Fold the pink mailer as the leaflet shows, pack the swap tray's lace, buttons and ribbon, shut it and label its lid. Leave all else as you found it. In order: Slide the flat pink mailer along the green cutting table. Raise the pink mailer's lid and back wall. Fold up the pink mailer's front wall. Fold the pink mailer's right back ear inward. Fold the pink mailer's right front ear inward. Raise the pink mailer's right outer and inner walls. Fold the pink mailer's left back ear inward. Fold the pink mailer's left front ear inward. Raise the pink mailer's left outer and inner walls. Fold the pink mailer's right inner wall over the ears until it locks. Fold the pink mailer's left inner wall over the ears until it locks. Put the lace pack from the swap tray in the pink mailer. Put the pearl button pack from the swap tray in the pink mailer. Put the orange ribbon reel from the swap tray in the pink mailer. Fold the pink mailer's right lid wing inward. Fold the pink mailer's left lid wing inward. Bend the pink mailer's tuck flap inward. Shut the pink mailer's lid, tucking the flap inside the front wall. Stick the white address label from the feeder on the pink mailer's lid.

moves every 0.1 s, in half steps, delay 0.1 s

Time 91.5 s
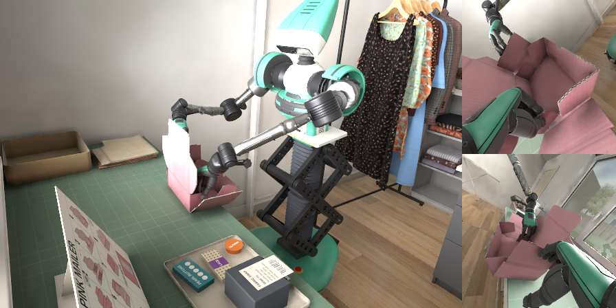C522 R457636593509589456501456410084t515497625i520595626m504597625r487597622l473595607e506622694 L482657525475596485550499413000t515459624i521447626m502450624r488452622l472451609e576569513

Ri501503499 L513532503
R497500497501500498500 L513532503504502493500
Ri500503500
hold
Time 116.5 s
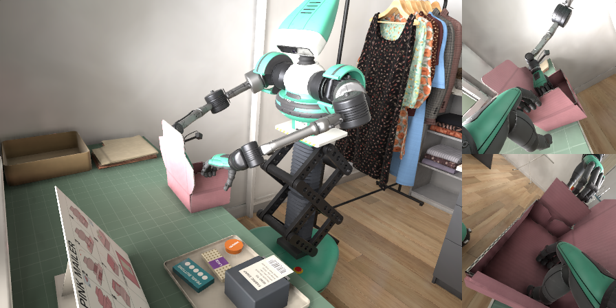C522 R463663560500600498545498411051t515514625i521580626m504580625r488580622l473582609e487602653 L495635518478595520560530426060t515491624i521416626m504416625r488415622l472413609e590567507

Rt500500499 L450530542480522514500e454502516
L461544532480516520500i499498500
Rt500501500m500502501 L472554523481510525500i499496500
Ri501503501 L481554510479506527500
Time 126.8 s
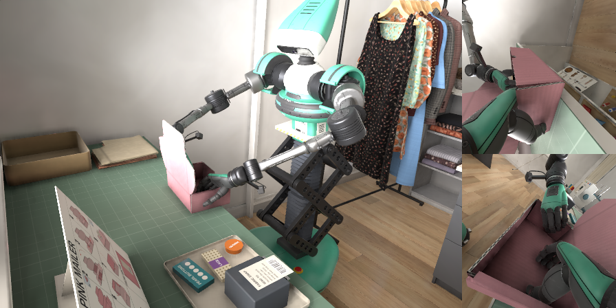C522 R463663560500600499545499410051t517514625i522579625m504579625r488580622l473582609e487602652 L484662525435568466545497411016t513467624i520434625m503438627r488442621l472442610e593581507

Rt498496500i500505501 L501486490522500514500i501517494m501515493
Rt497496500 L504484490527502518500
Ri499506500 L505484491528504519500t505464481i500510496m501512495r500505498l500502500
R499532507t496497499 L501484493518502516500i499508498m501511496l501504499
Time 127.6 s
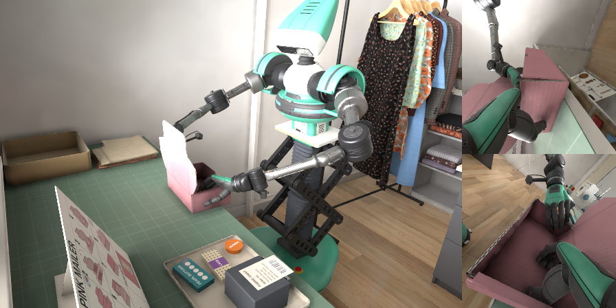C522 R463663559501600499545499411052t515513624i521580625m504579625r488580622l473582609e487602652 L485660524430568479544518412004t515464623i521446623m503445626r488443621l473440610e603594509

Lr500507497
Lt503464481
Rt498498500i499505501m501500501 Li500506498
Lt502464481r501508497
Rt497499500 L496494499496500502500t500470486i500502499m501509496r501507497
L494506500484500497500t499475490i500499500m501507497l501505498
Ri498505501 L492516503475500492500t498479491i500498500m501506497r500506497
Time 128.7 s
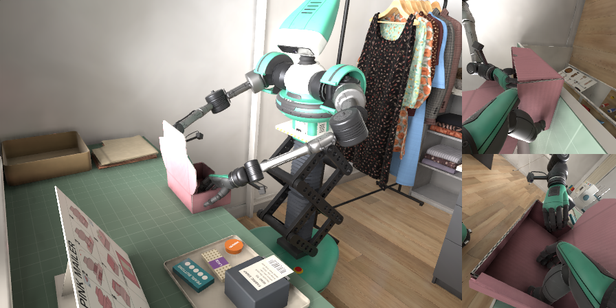C522 R464663560500600498545498411051t513514624i519579626m505579626r488580622l473582609e488602652 L485662523436569466545497411005t513463623i521442625m504444626r488445621l473443609e593580507

Rt501500500i501505500m499501500 Lt503487496
Lt503488496i500502499m500506497
hold
Ri501504501
R495524506t501500500i502504501 Lt503486495i500503499m501507497
R495494506m500500501 L494520500t503483494i499505499
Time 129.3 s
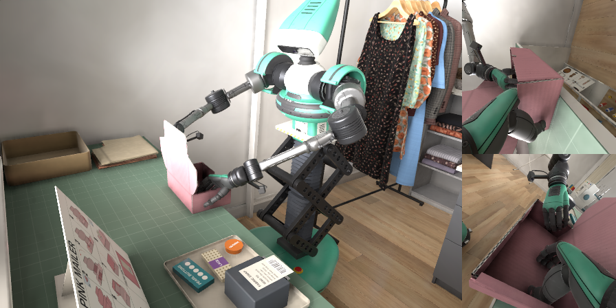C522 R463663560500600499545499411051t514514625i520580626m504580625r488580622l473582609e487602652 L485662523437569466545496411005t514463623i521442624m504445626r487445621l472443609e593580507

R495454506t501500500e484474518 L496516502t503482494
R493418502t501498500i501502500e477460520 L496512502497500503500i500505498m500508497
R496398502i500497499m500500499 L499506502
R499408507501504498500i499496499 L494504500
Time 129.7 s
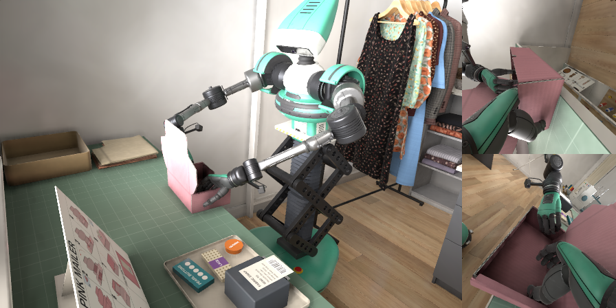C522 R463650561500600500545500411052t515514625i522582626m504580626r488580622l473582609e484596656 L485662523437569465544496410004t514463623i521442624m503444626r487444621l472443609e593579507

R496416523501508498500 L491502498
R493438557500518500500 L484500494
R491458590500528500500 L479500490500498503500
R489468607500536497500 L475500489
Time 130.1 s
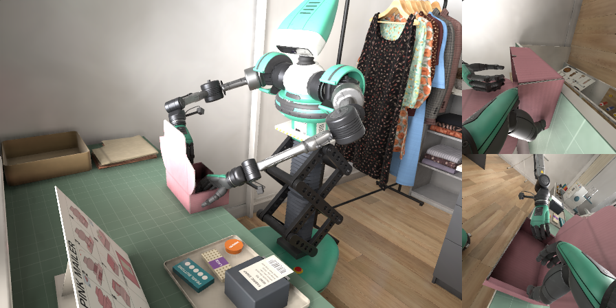C522 R462636571499600500534500406051t515514625i521580625m504580625r488580622l473582609e481592670 L482662522436569465545496411004t514462623i521442624m503444626r487444621l472443609e591580508

R491470611500536497500e507476626 L475502489
R495474610501532498500 L476502487
R498482609501526498500 L481502489499498502500
R504494612501520498500 L485500490
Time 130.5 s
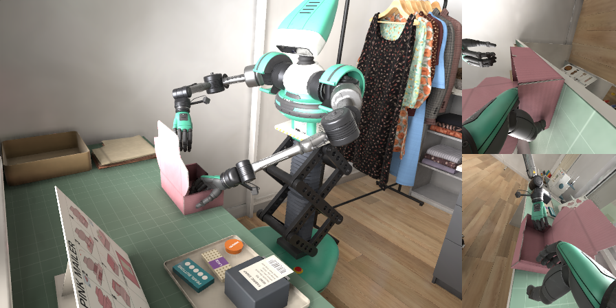C522 R460631590499600500514500401051t515514625i521580625m504580625r488580622l473582609e482588689 L478662520437569465545496411004t514462623i521442624m503444626r487444621l472443609e589581509

R507500614500514497500 L487500491
R509504614501510498500 L487502494
R509504614501510498500 L490502494m501509495r500502499
R509504614501510498500 L490500494
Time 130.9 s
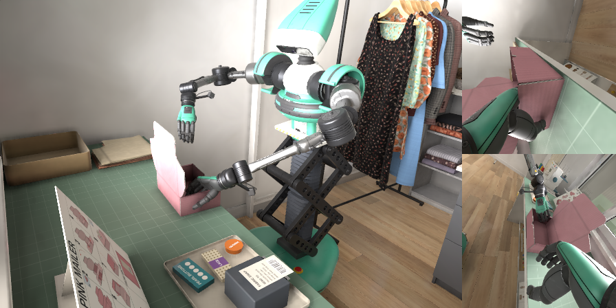C522 R462631616499600500503500400051t515514625i521580625m504580625r488580622l473582609e494580716 L475662518437569464546496411004t514462623i521442624m503444626r487444621l472443609e586582510

R509504614501510498500 L490500494
R509504614501510498500 L488500495
R509506614501510498500 L490502494
R509506614500510497500 L490500494
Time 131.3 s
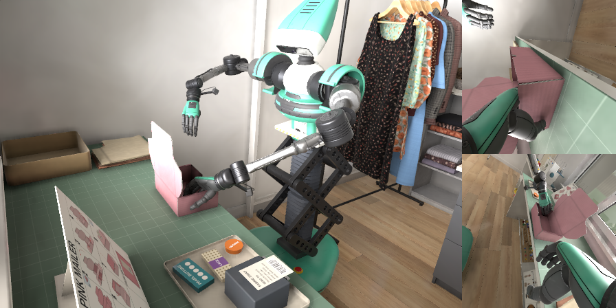C522 R464631638499600500496500400051t515514625i521580625m504580625r488580622l473582609e508567730 L473662517437569464546496411004t514462623i521442624m503444626r487444621l472443609e585583511

R511504613498510499500e580442543 L490500494500498503500
R511504613500510500500 L488500492
R509502606501510498500 L490502494
R506504572 L494502498500500500500
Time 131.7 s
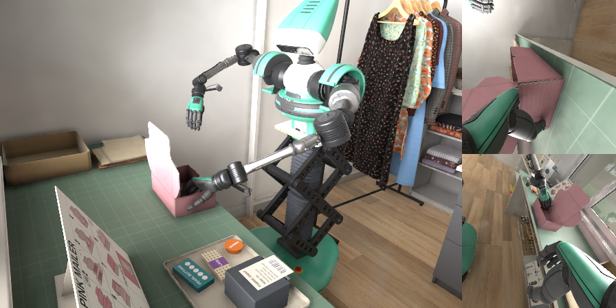C522 R466632661500600500489500401051t515514625i521580625m504580625r488580622l473582609e524556738 L471662515437569464546496412004t514462623i521442624m503444626r487444621l472443609e583584512

hold
hold
hold
R500500500500500500500 Lt501483493i499505498m501510496r501502499
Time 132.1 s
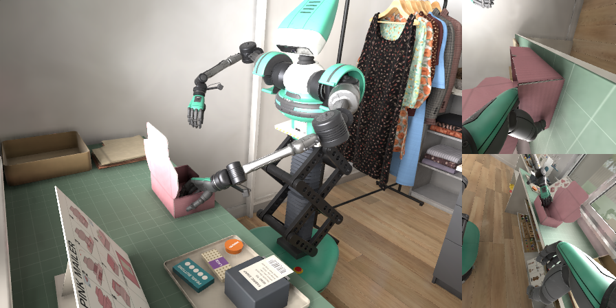C522 R466632664500600500489500401051t515514625i521580625m504580625r488580622l473582609e526555738 L471662515437569464546496412004t514462623i521442624m503444626r487444621l472443609e583584512

hold
hold
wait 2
L502498501
hold
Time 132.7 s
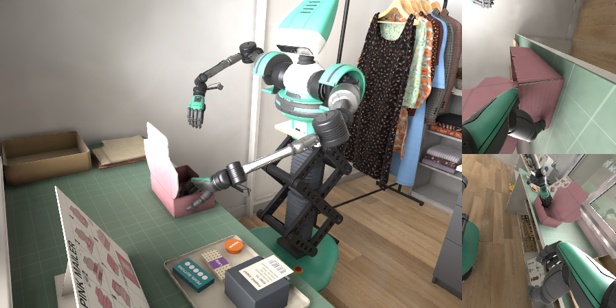C522 R466632664500600500489500401051t515514625i521580625m504580625r488580622l473582609e526555738 L471662515437569464546496412004t514462623i520442624m503444626r488444621l472443609e583584512

hold
L500500503
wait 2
Lt501491497i500502499m501505497r500501500
Lt500499500i500500501m500501500r500501500
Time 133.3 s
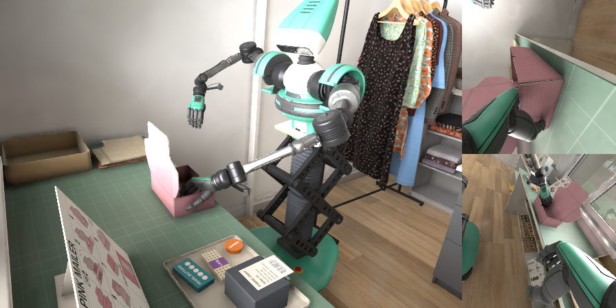C522 R466632664500600500489500401051t515514625i521580625m504580625r488580622l473582609e526555738 L471662516437569464546496412005t514463623i520442624m503444626r488444621l472443609e583584512

Lt500501500i500499500m500499500r500499500l500499500
Lt500501500i500498500m500498500r500498500l500498500
Lt500501500m500498500r500497500l500497500
Lt500502500i500497500m500497500r500497500l500497500
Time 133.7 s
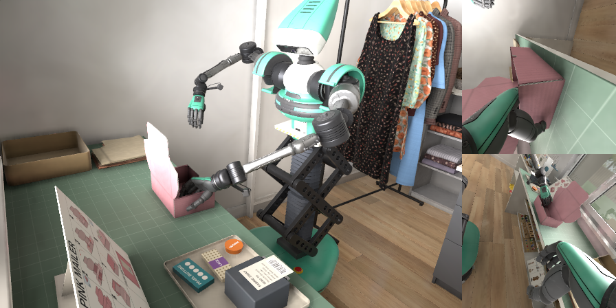C522 R466632664500600500489500401051t515514625i521580625m504580625r488580622l473582609e526555738 L471662516437569464546496412009t514465624i520440624m503441627r488442621l472441609e583584512

Lt500509500i500490501m500489499r500490500l499489500
Lt501512500i500487501m500487499r500488500l500487500
Li500491501m501491499r500490500
Li500498500l501495500
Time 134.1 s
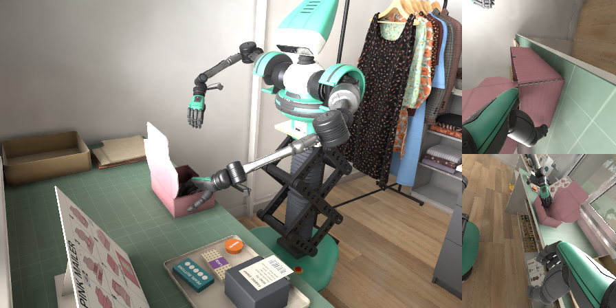C522 R466632664500600500489500401051t515514625i521580625m504580625r488580622l473582609e526555738 L471662516437569464547496412032t515476624i520428625m503429625r488430621l472428609e583584512

Lt500502501
hold
hold
hold
Le507512498
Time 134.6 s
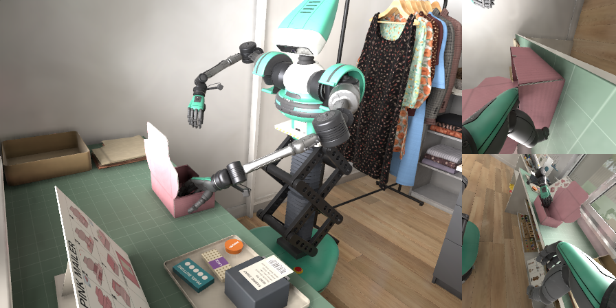C522 R466632664500600500489500401051t515514625i521580625m504580625r488580622l473582609e526555738 L471662516437569464547496412034t514478625i520429625m504429625r488428621l473426609e583584512

Li501500500e511520499
Le514528499
Le514528502
Le516534503
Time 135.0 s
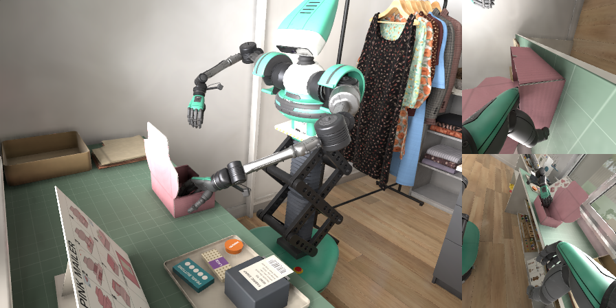C522 R466632664500600500489500401051t515514625i521580625m504580625r488580622l473582609e526555738 L471662516437569464546496412034t514478625i521429625m504429625r488428621l473426609e585588512

L501500498e516536506
Le516540509
Le516540512
Le515544513
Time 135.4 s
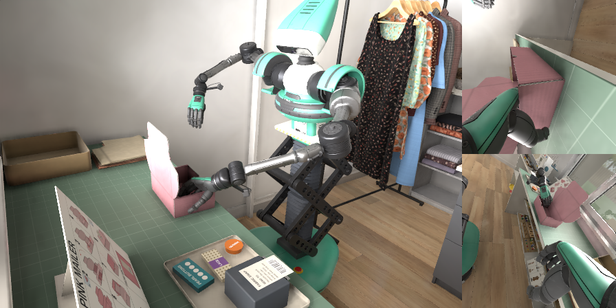C522 R466632664500600500489500401051t515514625i521580625m504580625r488580622l473582609e526555738 L471661516437569464546496412034t514478625i521429625m504429625r488428621l473426609e588596513

Le514546517
Le514550520
Le512550523
L502502501e509552526
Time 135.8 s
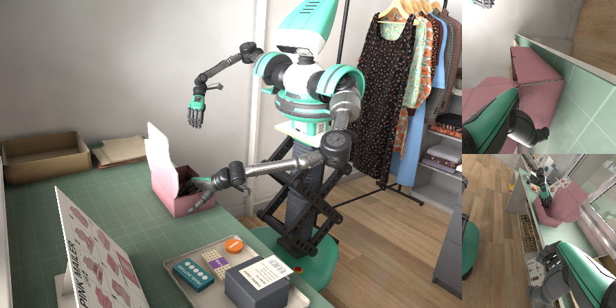C522 R466633664500600500489500401051t515514625i521580625m504580625r488580622l473582609e526555738 L471661516437569464546496412034t514478625i521429625m504429625r488428621l473426609e591605517

Le507550532
Le503550537
L500502500e500550540
Le496550544
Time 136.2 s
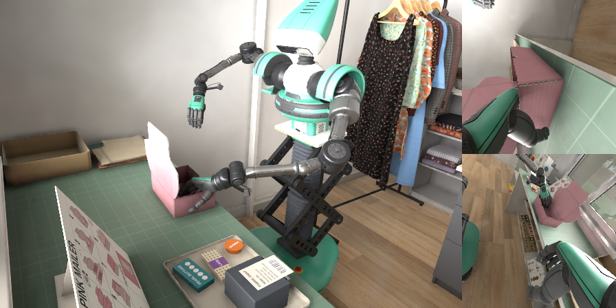C522 R466632664500600500489500401051t515514625i521580625m504580625r488580622l473582609e526555738 L471661516437568464546496411034t514478625i521429625m504429625r488428621l473426609e592615524

L502502501e494548550
Le490546555
Le486542556
L502474501500498500500t501506500i500494500m500494500r500494500l500494500
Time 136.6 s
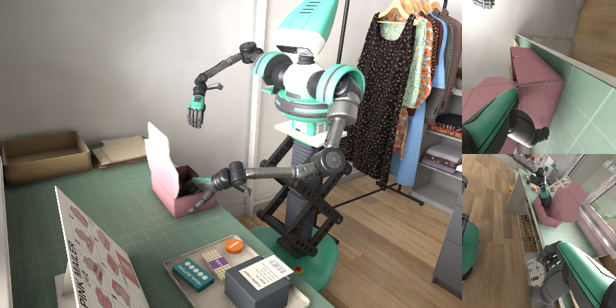C522 R466632664500600500489500401051t515514625i521580625m504580625r488580622l473582609e526555738 L471661515437569464546496412034t514478625i521429625m504429625r488428621l473426609e590624534

L503430500t501511500i500489500m500489500r500488500l500491500
L505394497499494502500t500511500i500489500m500489500r500488500l500489500
L510390498502492501500m500493500r500493500
L519418493507486498500
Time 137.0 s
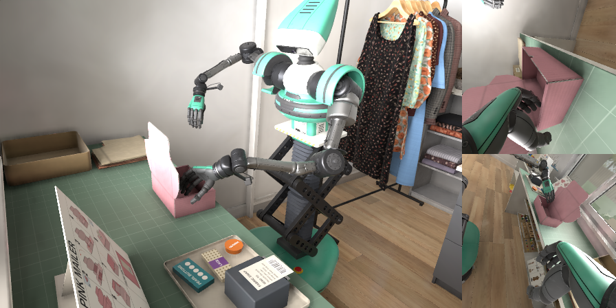C522 R466632664500600500489500401051t515514625i521580625m504580625r488580622l473582609e526555738 L472645515438569462550497413057t515489625i521417625m504417625r488416621l472414609e591622532

L532454485517478493500l500499500
L538482480522470490500
L542490479522468490500e523510501
L542488479522468490500
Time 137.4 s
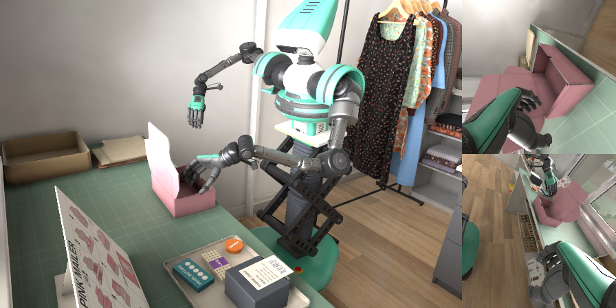C522 R466632664500600500489500401051t515514625i521580625m504580625r488580622l473582609e526555738 L480639511449577461565504424059t515490625i521416625m504416625r488415621l472413609e595622530

L542490479522468490500
L541488477522468490500
L542490479522468490500
L542488476522468490500
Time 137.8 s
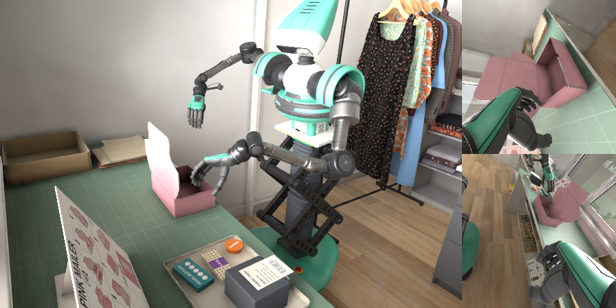C522 R466632664500600500489500401051t515514625i521580625m504580625r488580622l473582609e526555738 L489637507463586463580509441059t515490625i521416625m504416625r488415621l472413609e600623530

L544490477522468490500
L544490477522468490500
L542490476522468490500
L541490477523468488500e505506504
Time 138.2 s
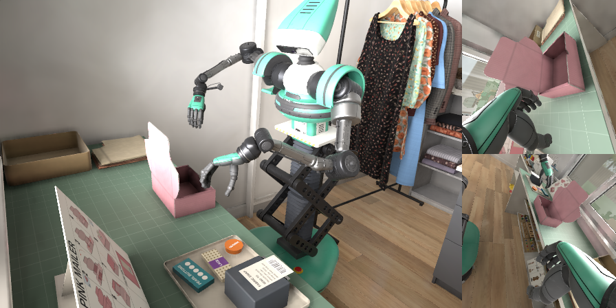C522 R466632664500600500489500401051t515514625i521580625m504580625r488580622l473582609e526555738 L498635503477593471592511462059t515490625i521416625m504416625r488415621l472413609e603624529

L542490476523468488500e502506507
L542490479523468491500
L542488476522468490500
L545490476522468490500
